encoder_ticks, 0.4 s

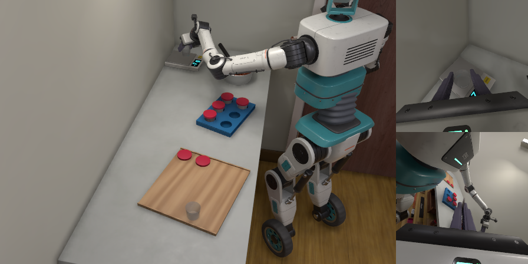R joints 14 27 15 131 -61 96 101, 287 -109 291, -10 98 -19, 69 21 69, 3. L joints 60 37 -51 69 -135 57 22, 745 314 103, 70 -4 -71, -5 -100 0, 51. Torso joints 360. Base. Camera -928 1261 1091, 66 -41 -63, -52 -85 1
2203,2351,2224,3537,1350,3141,3200,3,2735,2470,1472,2832,516,2693,2297,51,360,0,0,2048

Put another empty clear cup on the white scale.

2202,2351,2224,3537,1350,3141,3199,0,2711,2452,1463,2792,515,2641,2273,49,360,0,0,2048
